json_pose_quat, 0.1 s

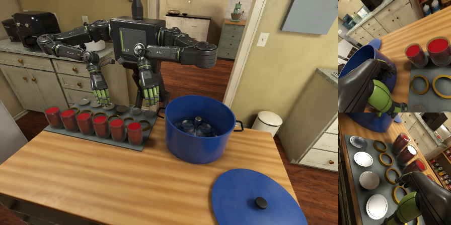R 346 -67 84, -1 0 -100, 68 73 0, 96, tips 15 -12 123, 21 106 124, 4 106 125, -13 107 122, -28 104 102. L 370 194 156, 0 2 -100, -78 -62 -2, 71, tips 15 -4 124, 22 -90 125, 3 -89 126, -13 -90 121, -27 -92 108. Base. Camera 995 482 596, -77 -21 -60, -30 95 5
{"right": {"position": [0.346, -0.067, 0.084], "rotation": [0.005, -0.366, -0.931, 0.000], "gripper": 0.096, "thumb": [0.015, -0.012, 0.123], "index": [0.021, 0.106, 0.124], "middle": [0.004, 0.106, 0.125], "ring": [-0.013, 0.107, 0.122], "little": [-0.028, 0.104, 0.102]}, "left": {"position": [0.370, 0.194, 0.156], "rotation": [0.011, -0.901, 0.434, 0.003], "gripper": 0.071, "thumb": [0.015, -0.004, 0.124], "index": [0.022, -0.090, 0.125], "middle": [0.003, -0.089, 0.126], "ring": [-0.013, -0.090, 0.121], "little": [-0.027, -0.092, 0.108]}, "base": [0.000, 0.000, 0.000]}

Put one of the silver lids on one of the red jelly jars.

{"right": {"position": [0.345, -0.067, 0.083], "rotation": [0.005, -0.366, -0.931, 0.001]}, "left": {"position": [0.346, 0.177, 0.104], "rotation": [0.007, -0.921, 0.390, 0.001], "gripper": 0.070, "middle": [0.004, -0.089, 0.126]}}
